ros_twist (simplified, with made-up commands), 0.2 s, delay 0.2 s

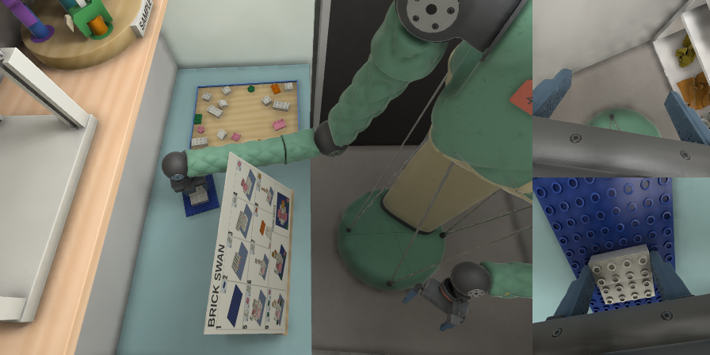R 502 -693 30, 0 0 -100, -81 58 -1, 62. L 361 144 -11, 50 0 -86, 0 -100 0, 110. Base. Camera 595 -147 1049, -26 -33 -91, -62 77 -11

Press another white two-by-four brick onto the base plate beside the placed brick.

right_twist: {linear: {x: 0.000, y: 0.000, z: -0.018}, angular: {x: 0.00, y: 0.00, z: 0.00}}
right_gripper: {position: 0.052}
left_twist: {linear: {x: 0.000, y: 0.000, z: 0.000}, angular: {x: 0.00, y: 0.00, z: 0.00}}
left_gripper: {position: 0.110}
cmd_vel: {linear: {x: 0.000, y: 0.000}, angular: {z: 0.00}}
